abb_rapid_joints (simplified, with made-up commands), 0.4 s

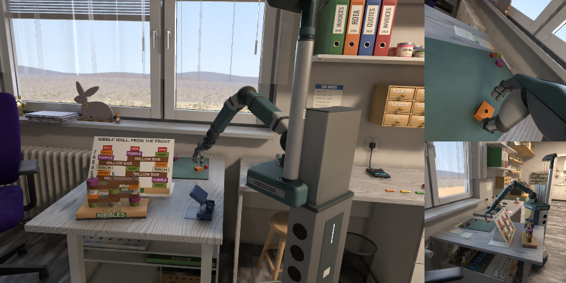R joints 1 54 85 4 6, 734 8 813, 1 7 -100, 99 -10 0, 51, tips 15 14 125, 24 80 126, 7 80 126. Torso joints 613. Base. Camera -596 957 1341, 76 -60 -23, -61 -79 4
MoveAbsJ [0.9,54.4,84.7,3.7,6.4], v10, fine, tool0;
g_MoveTo 51.3;
Set_thumb [14.9,13.6,124.5];
Set_index [23.8,80.0,125.7];
Set_middle [6.6,80.0,125.7];
Set_torso [612.7];
Set_base [0.0,0.0,0.0];

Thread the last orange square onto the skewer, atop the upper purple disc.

MoveAbsJ [1.5,56.8,85.2,-0.1,14.7], v60, fine, tool0;
g_MoveTo 37.6;
Set_thumb [15.0,20.2,124.6];
Set_index [23.8,71.6,125.8];
Set_middle [6.5,71.2,125.7];
Set_base [0.1,0.0,0.0];
